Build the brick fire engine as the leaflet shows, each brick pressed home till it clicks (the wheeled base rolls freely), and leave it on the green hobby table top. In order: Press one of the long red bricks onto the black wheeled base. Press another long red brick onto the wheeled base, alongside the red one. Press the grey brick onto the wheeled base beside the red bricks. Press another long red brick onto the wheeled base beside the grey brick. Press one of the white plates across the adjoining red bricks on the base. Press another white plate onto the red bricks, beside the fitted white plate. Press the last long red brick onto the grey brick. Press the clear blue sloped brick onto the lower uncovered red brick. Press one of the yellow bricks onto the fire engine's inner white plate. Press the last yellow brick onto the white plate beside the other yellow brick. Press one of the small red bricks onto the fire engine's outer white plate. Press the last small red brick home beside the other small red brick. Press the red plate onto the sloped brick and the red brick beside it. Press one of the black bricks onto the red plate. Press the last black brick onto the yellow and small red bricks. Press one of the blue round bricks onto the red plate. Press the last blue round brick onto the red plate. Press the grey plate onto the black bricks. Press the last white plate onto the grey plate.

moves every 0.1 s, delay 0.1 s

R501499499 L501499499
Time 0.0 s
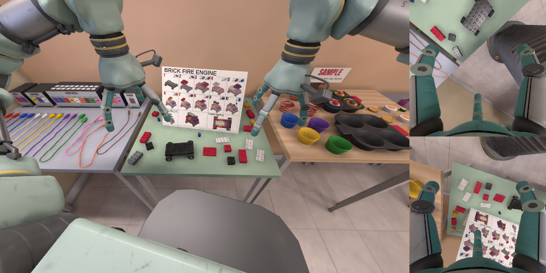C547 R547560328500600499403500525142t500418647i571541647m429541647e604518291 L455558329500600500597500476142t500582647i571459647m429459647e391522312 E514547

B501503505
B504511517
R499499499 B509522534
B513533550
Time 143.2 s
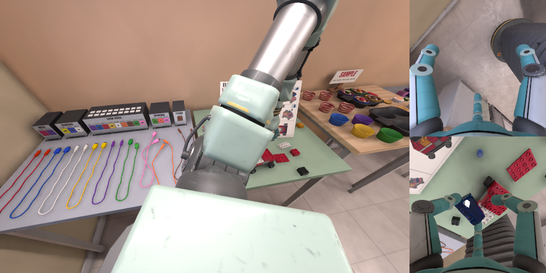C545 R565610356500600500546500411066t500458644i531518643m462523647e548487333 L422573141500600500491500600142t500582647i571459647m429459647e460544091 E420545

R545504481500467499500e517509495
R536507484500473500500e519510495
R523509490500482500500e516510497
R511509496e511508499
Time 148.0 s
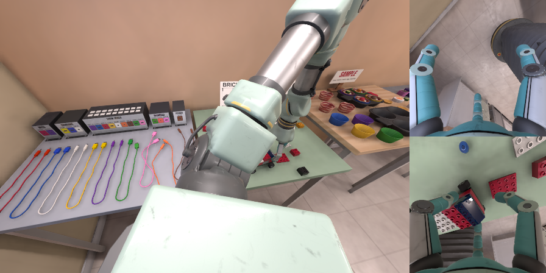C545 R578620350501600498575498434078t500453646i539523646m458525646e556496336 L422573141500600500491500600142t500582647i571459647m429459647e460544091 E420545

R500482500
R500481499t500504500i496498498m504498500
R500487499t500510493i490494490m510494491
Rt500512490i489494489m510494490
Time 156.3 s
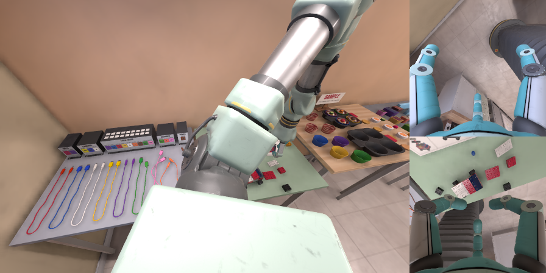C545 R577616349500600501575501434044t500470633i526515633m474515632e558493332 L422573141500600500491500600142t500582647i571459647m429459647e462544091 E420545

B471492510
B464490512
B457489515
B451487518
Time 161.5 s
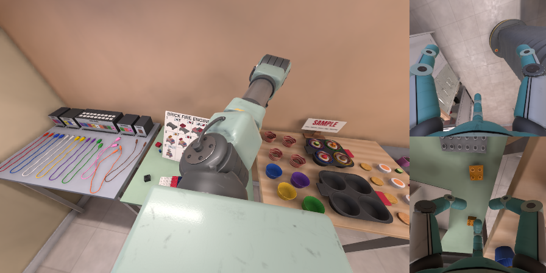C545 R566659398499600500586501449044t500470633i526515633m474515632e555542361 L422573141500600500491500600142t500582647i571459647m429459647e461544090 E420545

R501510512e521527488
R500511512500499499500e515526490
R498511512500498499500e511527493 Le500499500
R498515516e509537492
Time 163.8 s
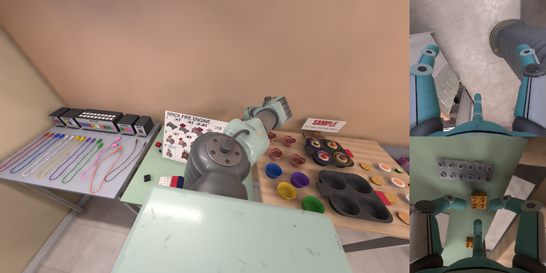C545 R564671409500600500588500453044t500470633i526515633m474515632e563569354 L422573141500600500491500600142t500582647i571459647m429459647e460544091 E420545

hold
R501501497
R502504496e503507496
R502509495e503514494
R502513496e502519492
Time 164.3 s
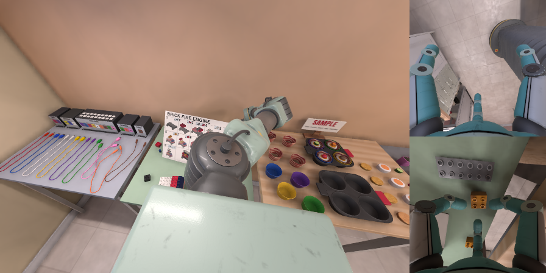C545 R565672409500600500588500453044t500470633i526515633m474515632e564571352 L422573141500600500491500600142t500582647i571459647m429459647e460544091 E420545

R502513497e500519494
R502510498t500502500i496498500m503498500e499515496
Rt500509500i495497500m508495500e500509497
Rt500507500m504497500
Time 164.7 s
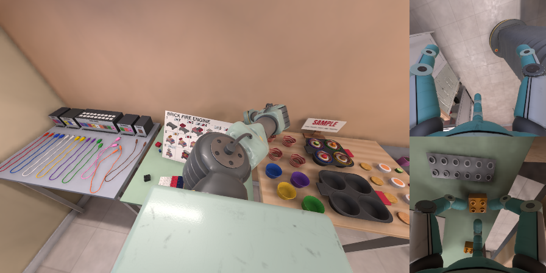C545 R565676408500600500588500453038t500473633i523514633m477513633e564576351 L422573141500600500491500600142t500582647i571459647m429459647e460544091 E420545

Ri495497500m504497500
Rt500499499i498498498m501500499
Rt500500499i497497498m502499499
R500499499t500501498
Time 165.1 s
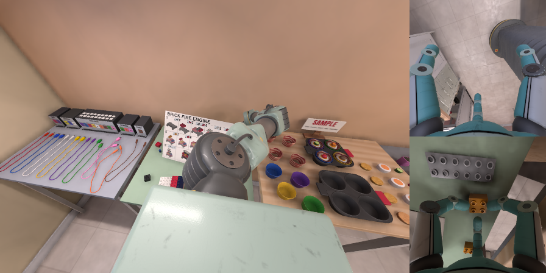C545 R565676408500600500588500453033t500474633i522513633m481511632e564577351 L422573141500600500491500600142t500582647i571459647m429459647e460544091 E420545

R500494493t500503499
R499486485m501499500e519486487
R499473469500501500500e534470475
R499462455e540454470
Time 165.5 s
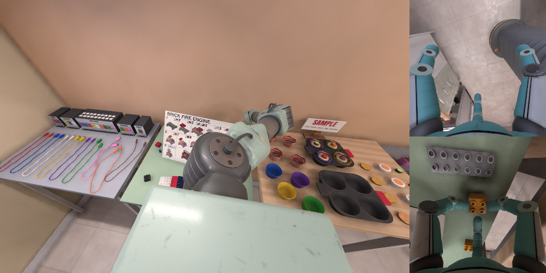C545 R565673403500600500588500453032t500475633i522514633m482510632e569573347 L422573141500600500491500600142t500582647i571459647m429459647e460544090 E420545

R499453440e543439462
R498450429e540435457
R495456422e530433459
R491466421e515433472
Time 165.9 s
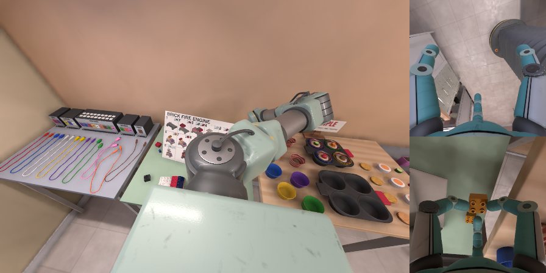C545 R564658382501600501588500452032t500475633i522514633m482510632e582552334 L422573141500600500491500600142t500582647i571459647m429459647e460544091 E420545

R483480425499501501500e501439488
R474490430e491452502
R460497440499502501500e485470514
R448500449e485489519
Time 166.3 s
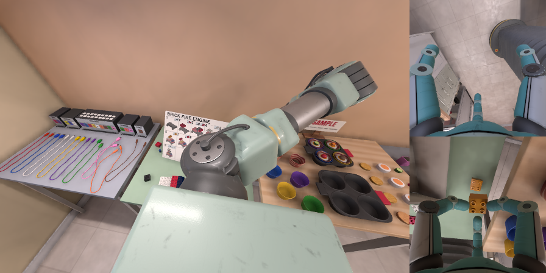C545 R557652359501600501587500451032t500475633i522514633m482510632e581534332 L422573141500600500491500600142t500582647i571459647m429459647e460544091 E420545

R436500460499502501500e489508520
R429500470e490526522
R424499480e486535529
R423499486
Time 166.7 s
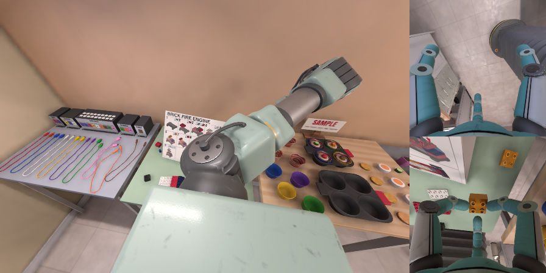C545 R535653347500600500587500450032t500475633i522514633m482510632e578539339 L422573141500600500491500600142t500582647i571459647m429459647e460544091 E420545

R422499490499501500500
R422500491
R421499491
R422499491500501501500e424526555
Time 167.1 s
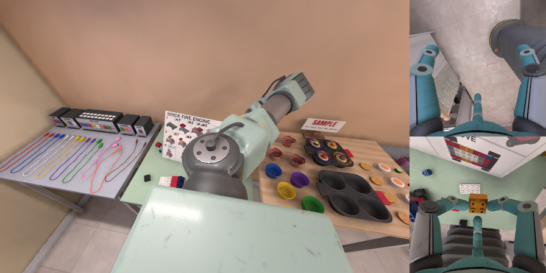C545 R508653343500600499586499449032t500475633i522514633m482510632e563552356 L422573141500600500491500600142t500582647i571459647m429459647e460544091 E420545

R422498490e405511556
R423499487e394503550
R423499484500501500500e391504539
R424500482
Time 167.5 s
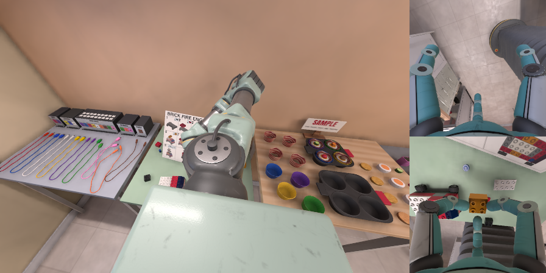C545 R482653340500600500586500449032t500475633i522514633m482510632e530555373 L422573141500600500491500600142t500582647i571459647m429459647e461544091 E420545

R429500483
R437501485500501501500
R452504489
R467508493
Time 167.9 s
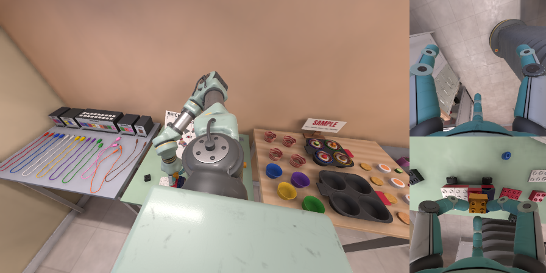C545 R460653335500600500585500448032t500475633i522514633m482510632e504559376 L423573141500600500491500600142t500582647i571459647m429459647e461544091 E420545

R483509496
R494508498
hold
R501502500
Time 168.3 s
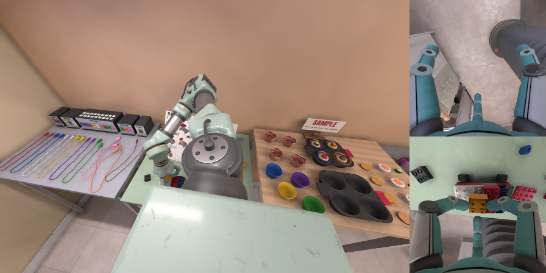C545 R455657334500600500585500448032t500475633i522514633m482510632e498560376 L423573141500600500491500600142t500582647i571459647m429459647e461544091 E420545

hold
hold
hold
hold
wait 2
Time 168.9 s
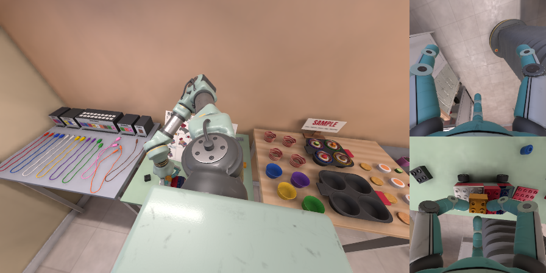C545 R455657334500600500585500448032t500475633i522514633m482510632e498561376 L423573141500600500491500600142t500582647i571459647m429459647e461544091 E420545

R502499501
hold
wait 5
R500499501499499500500
R498499502499497501500
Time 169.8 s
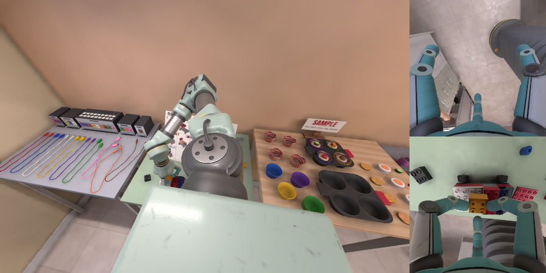C545 R455657334500600500585500448032t500475633i522514633m482510632e498561376 L423573141500600500491500600142t500582647i571459647m429459647e461544091 E420545

R497500504499496501500
R497501503499496502500
R499504502
R500507501
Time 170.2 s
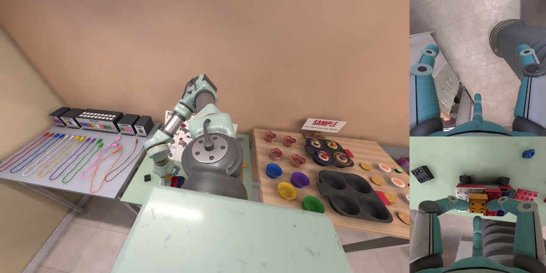C545 R454657335498600499587501451032t500475633i522514633m482510632e499560376 L423573141500600500491500600142t500582647i571459647m429459647e461544091 E420545

R501507500
R501506500
R501503500
R501502500
